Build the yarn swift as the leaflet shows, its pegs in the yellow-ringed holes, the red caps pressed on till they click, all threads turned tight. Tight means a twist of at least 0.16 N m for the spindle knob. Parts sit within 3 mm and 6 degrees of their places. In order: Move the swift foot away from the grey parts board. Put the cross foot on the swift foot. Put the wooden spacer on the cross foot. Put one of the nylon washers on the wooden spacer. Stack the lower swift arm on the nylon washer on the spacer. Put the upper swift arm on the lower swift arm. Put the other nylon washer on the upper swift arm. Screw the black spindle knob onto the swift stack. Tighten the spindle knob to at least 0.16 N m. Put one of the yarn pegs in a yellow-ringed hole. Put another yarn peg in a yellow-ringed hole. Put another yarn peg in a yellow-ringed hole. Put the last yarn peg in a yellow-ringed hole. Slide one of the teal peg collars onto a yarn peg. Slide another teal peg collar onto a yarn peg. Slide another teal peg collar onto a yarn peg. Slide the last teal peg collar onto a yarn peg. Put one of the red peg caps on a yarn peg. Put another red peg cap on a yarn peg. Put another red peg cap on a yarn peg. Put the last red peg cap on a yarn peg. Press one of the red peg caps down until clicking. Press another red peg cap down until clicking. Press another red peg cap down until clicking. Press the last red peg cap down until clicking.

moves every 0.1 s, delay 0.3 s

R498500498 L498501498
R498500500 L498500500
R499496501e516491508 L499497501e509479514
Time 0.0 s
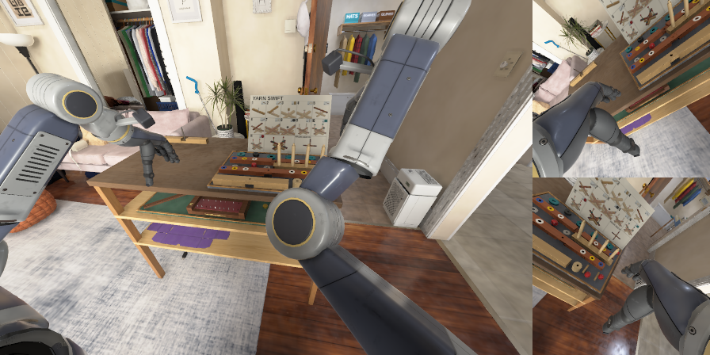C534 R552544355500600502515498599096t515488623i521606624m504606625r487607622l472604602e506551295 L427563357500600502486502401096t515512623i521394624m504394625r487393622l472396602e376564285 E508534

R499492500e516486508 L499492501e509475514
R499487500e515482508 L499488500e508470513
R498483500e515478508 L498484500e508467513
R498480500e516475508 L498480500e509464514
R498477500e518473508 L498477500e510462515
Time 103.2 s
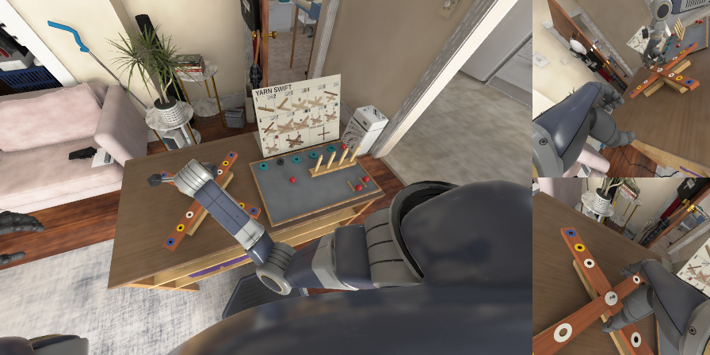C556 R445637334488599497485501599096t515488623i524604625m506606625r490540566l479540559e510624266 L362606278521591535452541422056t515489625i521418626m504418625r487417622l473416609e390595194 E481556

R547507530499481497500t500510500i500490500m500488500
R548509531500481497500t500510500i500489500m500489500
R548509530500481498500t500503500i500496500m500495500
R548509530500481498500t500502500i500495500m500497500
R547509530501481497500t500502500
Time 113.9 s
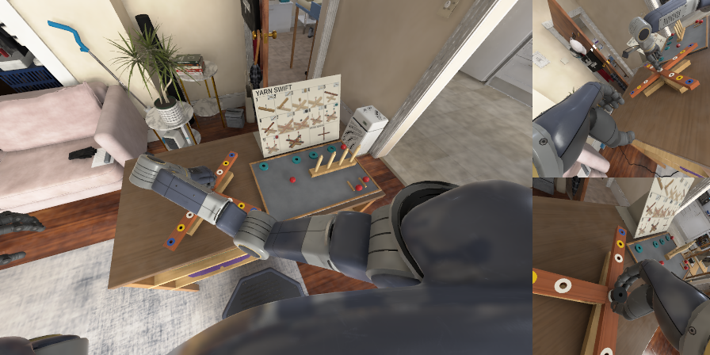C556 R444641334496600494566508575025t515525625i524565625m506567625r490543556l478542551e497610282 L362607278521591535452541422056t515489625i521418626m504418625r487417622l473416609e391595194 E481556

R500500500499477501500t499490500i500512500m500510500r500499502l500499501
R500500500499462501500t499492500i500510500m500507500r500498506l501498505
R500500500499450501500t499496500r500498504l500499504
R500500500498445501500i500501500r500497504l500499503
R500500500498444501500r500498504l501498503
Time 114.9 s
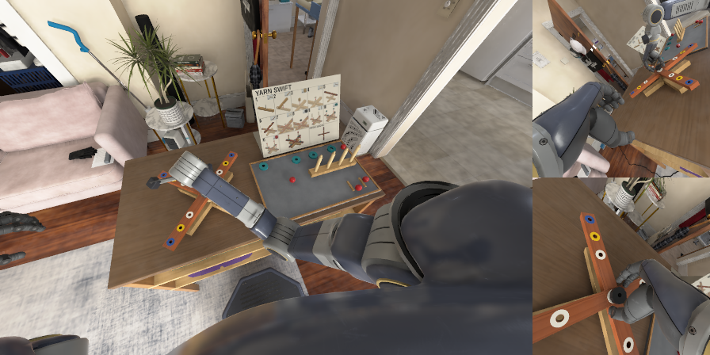C556 R444641334505599490456512589047t515515625i524578626m506577625r490539564l479538557e515623283 L361606278521591535452541422056t515489625i521418626m504418625r487417622l473416609e390595194 E481556

R501500499499444501500l500501501
R501500499499444500500r500500501
R502500498499444500500
R503500498499444500500
R503500499499444501500
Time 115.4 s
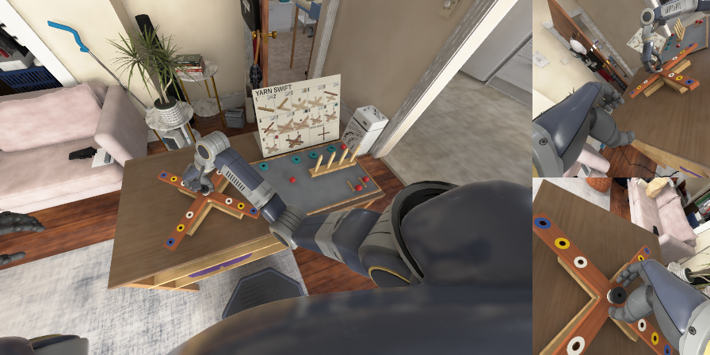C556 R443641333512599500401512505047t515515625i524578626m506577625r490540565l479539559e518621292 L361606278521591535452541422056t515489625i521418626m504418625r487417622l473416609e390595194 E481556

R503500500499444501500
R503500499500445500500t500504500i500496500m501496500
R502500499500455500500t500506500i500494500m501495500
R502500500500467500500t500506500i500494500m500495500
R502500499500482500500t500506500i500494500m500495500
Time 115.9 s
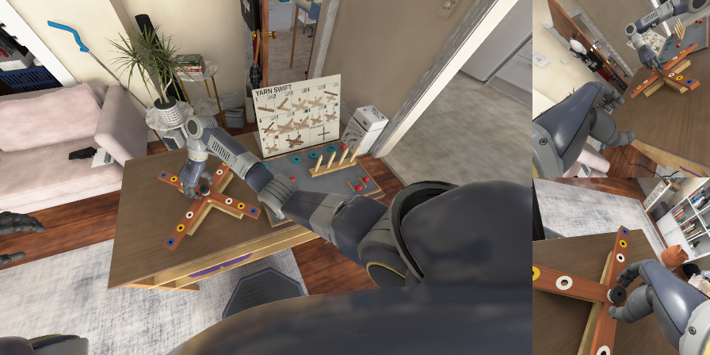C556 R444641333506599509448511415047t515515625i524578626m506577625r490540566l479539559e509605307 L361606278521591535452541422056t515489625i521418626m504418625r487417622l473416609e390595194 E481556

R502500499500494501500t500506500i500494500m500495500
Rt500506500i500494500m500495500
R502501500500500500500t500503500i499494500m500495500
Rt500507498i499496499m500497499r500500499
Rt501514496i499494498m500495498r500500497l500500498
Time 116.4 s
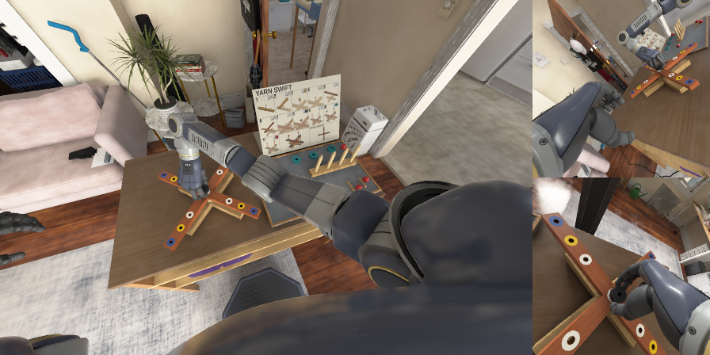C556 R444640333500599511497511401030t515524625i524569626m507569625r490540566l479539559e502593310 L362606278521591535452541422056t515489625i521418626m504418625r487417622l473416609e391595194 E481556

R501501500500502500500t502520494i499492497m499492497l501500497
R501500500500511500500m499492497r500500497
R500500499500523500500r500500497l501501497
R500501499501537500500t502517495r500500497
R500501500501549501500i498491498r500500497l500500498
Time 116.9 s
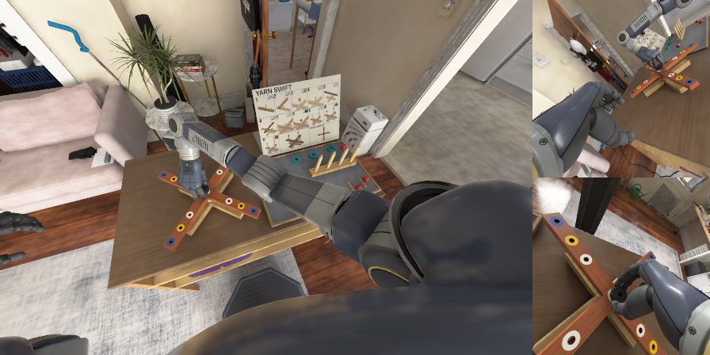C556 R444641333501599511496511401026t515526624i524567626m506568626r490540564l479539557e502592310 L362606278521591535452541422056t515489625i521418626m504418625r487417622l473416609e391595194 E481556

R500500500500555501500r500500497l500500498
R500500500500557500500
R500501500500557500500r500501498l500501498e514530472
R501500500500556500500
R501500501500556500500
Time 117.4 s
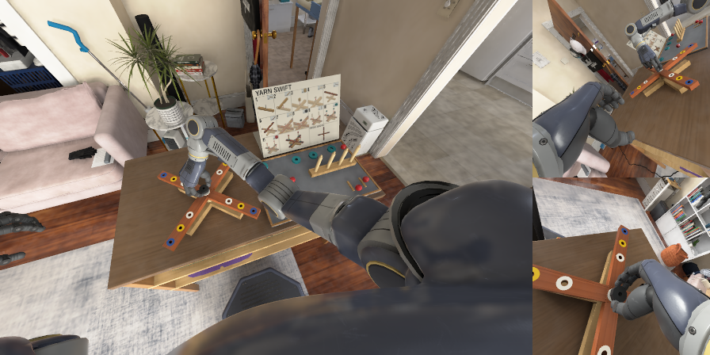C556 R444641333508599508430511429026t515527624i524567626m506568625r490540559l479540554e512609304 L362606278521591535452541422056t515489625i521418626m504418625r487417622l473416609e390595194 E481556

R501501501501556500500t501517495r499501499l500501499
R501500500501556500500
R501500500500556500500
R502501501500556500500r500501499
R502501500500556499500
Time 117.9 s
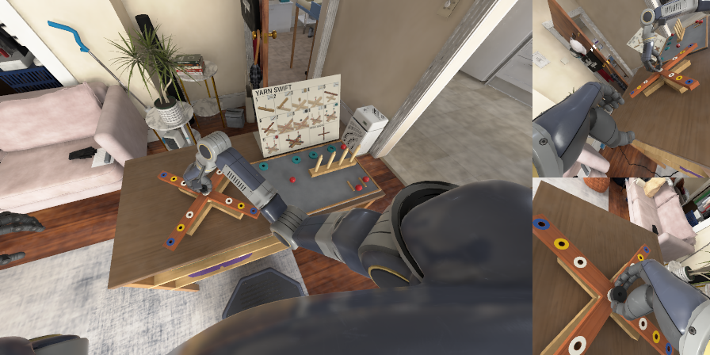C556 R444641334510599497404511528026t515527624i524567626m506568625r490541557l478541552e519623289 L361606278521591535452541422056t515489625i521418626m504418625r487417622l473416609e390595194 E481556

R502500500500556499500
R503500500500557500500
R503500500500557500500
R503500499500555500500
R503500499500545499500
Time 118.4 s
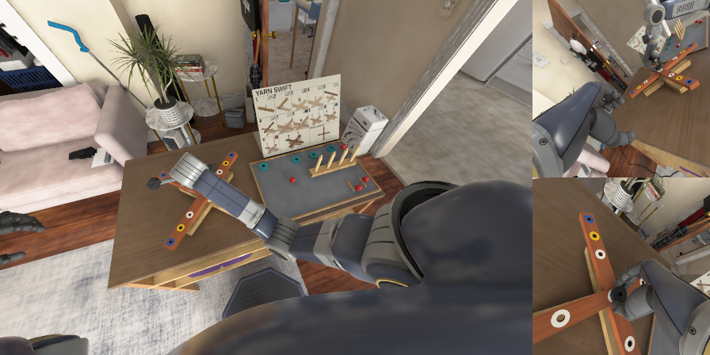C556 R444641334502599489477511597026t515527624i524567626m506568625r490542556l478542551e513623282 L362606278521591535452541422056t515489625i521418626m504418625r487417622l473416609e390595194 E481556

R502500499500533499500t501513497i499493498m500493498r500501500
R502500499500519500500t500505499i500497499m500497499
R502500499500507501500t500499500i500501500m500501500r500499500
Rt500498500i500502500m500502500r500499500
R501500499500498500500t500498500i499503500m500503500
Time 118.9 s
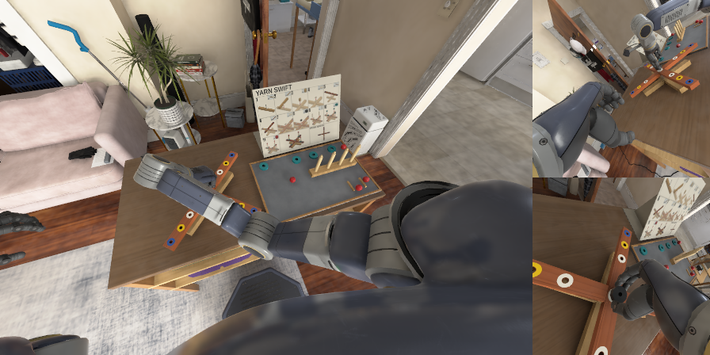C556 R445641334494599492562511578026t515527624i524567626m506568625r490542556l478542551e498612282 L362606278521591535452541422056t515489625i521418626m504418625r487417622l473416609e391595194 E481556

R501501499500489500500t500497500i500504500m500504500
R501501500500477500500t500492500i500509500m500508500r500499502l500499501
R501501500500463500500r500499506l501498505
R501501500500451500500l500499504
R500501500500446500500l500499502
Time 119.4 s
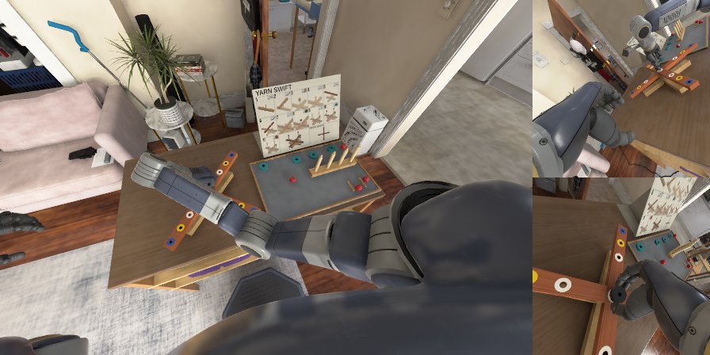C556 R444641334493599492561511578033t514523625i524571626m506572626r490542556l478542551e498612282 L362606278521591535452541422056t515489625i521418626m504418625r487417622l473416609e391595194 E481556

R500501500500445500500r500500502l500500502
R500501499500445500500m501500500r500500502
R500501499500445501500r500500502
R500501499499445501500r500500502l500500502
R501501499499445500500r500500502
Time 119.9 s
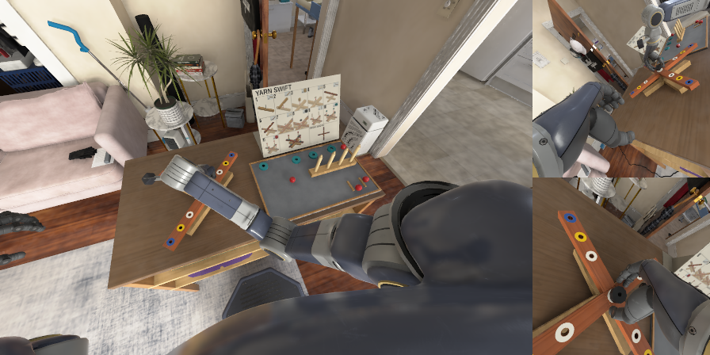C556 R444641334503599489478511597047t514516625i524578626m506578626r490541562l478540556e513622282 L362606278521591535452541422056t515489625i521418626m504418625r487417622l473416609e390595194 E481556

R501500499500445501500
R501500498500445501500l501500501
R501500499499445500500
R501500499499445500500
R501500499499445500500l500499501
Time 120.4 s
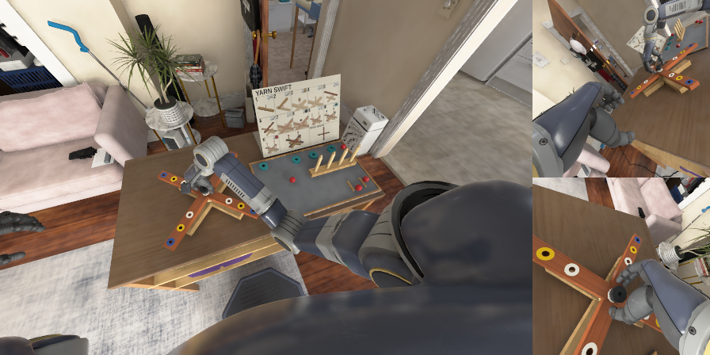C556 R444641333511599497405512530048t514516625i524578626m507578626r490541566l478540558e519623289 L361606278521591535452541422056t515489625i521418626m504418625r487417622l473416609e390595194 E481556

R502500499499445500500
R502500499499445500500
R502500499500447501500t500504500i500496500m500496500
R502500499500456501500t501505500i500494500m500495500
R503500499499468500500t500505500i500494500m500495500
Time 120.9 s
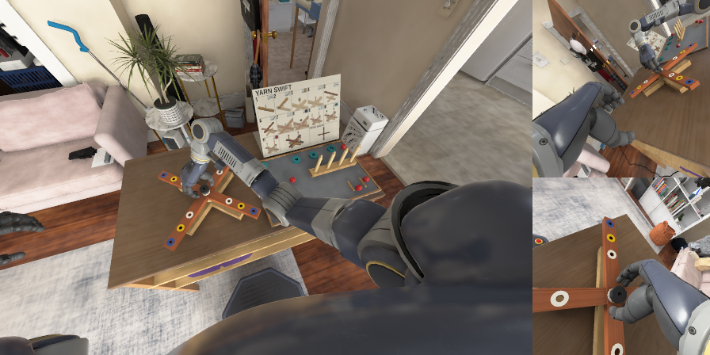C556 R444641333509599508427512433048t514516625i524578626m507578626r490541566l479539560e513610304 L361606278521591535452541422056t515489625i521418626m504418625r487417622l473416609e390595194 E481556

R502500499499482500500t500505500i500494500m500494500
Rt500504500i500494500m500495500
Rt500504500i500494500m500494500
Rt500505500i500494500m500494500
Rt500501500i500499500m500494500
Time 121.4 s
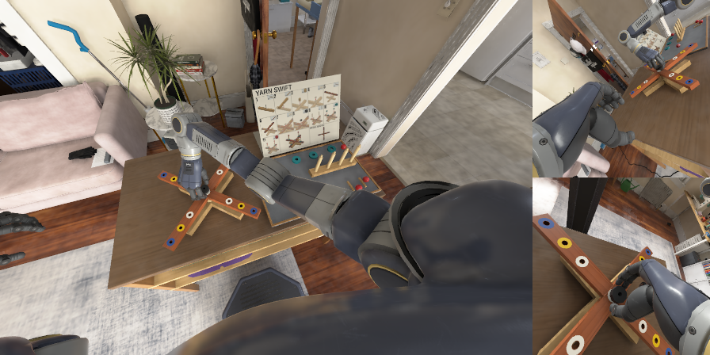C556 R444641333502599510489510401035t515521625i524571626m507572626r490541566l479539560e503594310 L362606278521591535452541422056t515489625i521418626m504418625r487417622l473416609e391595194 E481556

Rt501506499i499496499m499497499l500500499
R502501500501505500500t501513497i499493498m499495497r500500497l501500498
R501501500501516500500t501516496i499491498m499494497l501500497
R501501500500530500500i499491497m500494497r500500497
R501500500500543501500t503516496i498490497m500492497r500500497l501500497
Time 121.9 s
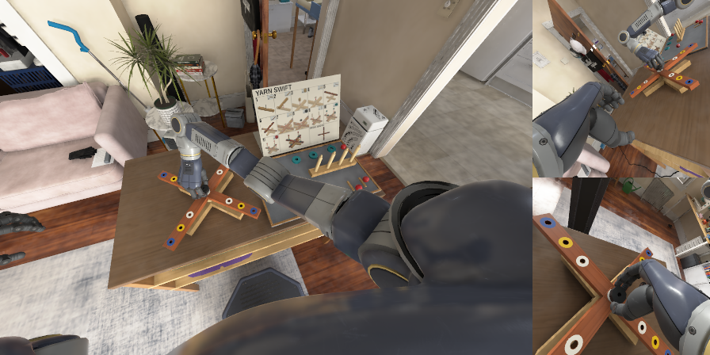C556 R444641333502599510488510401027t515524625i524567626m506566626r490541566l478539559e503594310 L362606278521591535452541422056t515489625i521418626m504418625r487417622l473416609e390595194 E481556

R501500500501551500500t503517495i498489497r500500497
R501501500500555500500t504518495r500500497l501501498e518534476
R501501500500555500500r500500497l500500498
R501500500500555500500m500491497l500500498
R501500500500555500500r500501498l500501498
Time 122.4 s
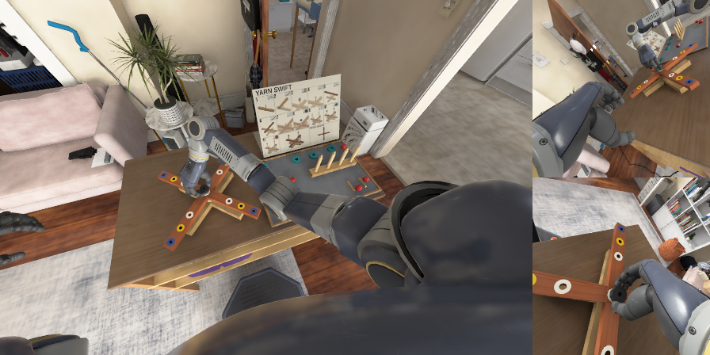C556 R444641333509599507426511434025t513526624i525566626m506566625r490540561l480539555e512608305 L362606278521591535452541422056t515489625i521418626m504418625r487417622l473416609e390595194 E481556

R502501500501555500500
R502501500501555500500
R502500499500555499500r499501499l500501499
R502501499500555499500
R502501499501555499500
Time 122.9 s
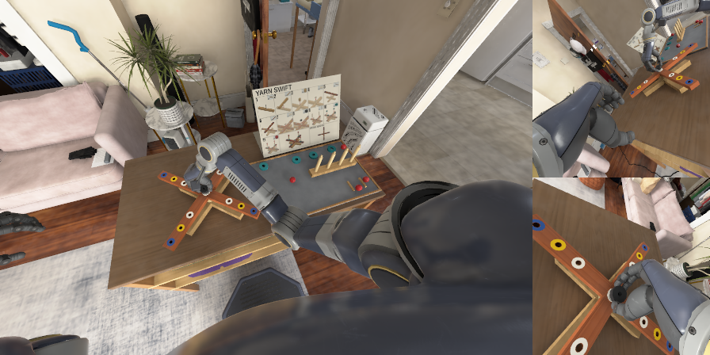C556 R444641334510599496406511531025t514526624i525566626m506566625r491541558l479540552e520623290 L362606278521591535452541422056t515489625i521418626m504418625r487417622l473416609e390595194 E481556

R501500499500555499500t504517495i497488496r500501499l500501499
R501500499500555499500
R501500499500555500500
R502500498500555500500
R501500498500549499500t503519495i498489497m500493497
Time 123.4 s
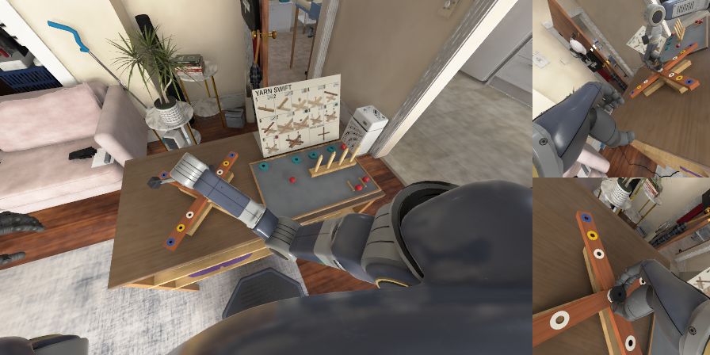C556 R445641334502599489480512597025t515526624i524566626m506565625r490542556l478542551e515623283 L362606278521591535452541422056t515489625i521418626m504418625r487417622l473416609e390595194 E481556

R501500498500538499500
R501500498500526500500t502510498i499494499m500496499
R501500499500513500500t501501500i500499500m500499500
Rt501498500i500501500m500501500
R501500499500499500500t501497500i500502500m500502500
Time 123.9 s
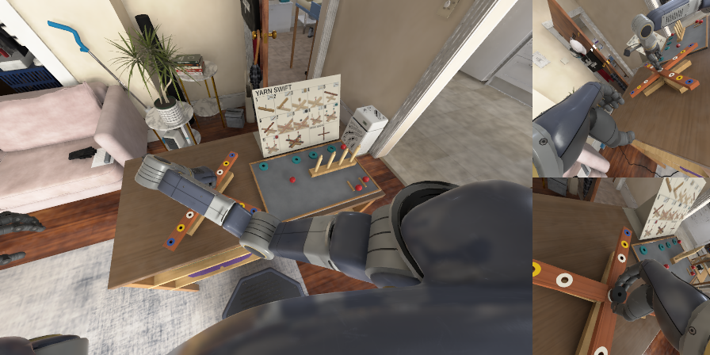C556 R445641333493599491562511578025t515525624i524566626m506565625r490543556l478542551e500613282 L362606278521591535452541422056t515489625i521418626m504418625r487417622l473416609e391595194 E481556

R501500499500493500500t501497500i500503500m500503500
R501501500500483500500t500494500i500508500m500508500r500499502l500499501
R501501500500470500500t500494500i500510499m500512499r500499504l500498504
R501501500500457500500i500507500m500508500l501497504
R501501500500448500500i500503500m500503500r500499506l501499505
